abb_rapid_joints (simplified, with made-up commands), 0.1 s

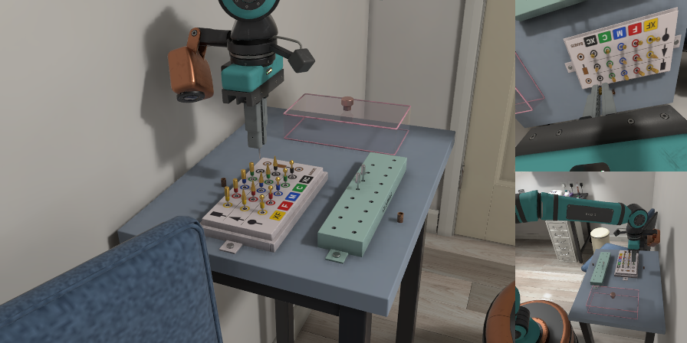R joints -45 8 99 0 73 26, 535 470 82, 0 0 -100, -32 95 0, 5. Camera -24 1024 442, 63 -62 -47, -72 -69 -5
MoveAbsJ [-44.7,7.9,98.8,0.2,73.3,25.9], v10, fine, tool0;
g_MoveTo 5.5;

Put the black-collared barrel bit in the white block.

MoveAbsJ [-44.5,8.4,100.3,0.0,71.2,25.7], v150, fine, tool0;
g_MoveTo 5.6;
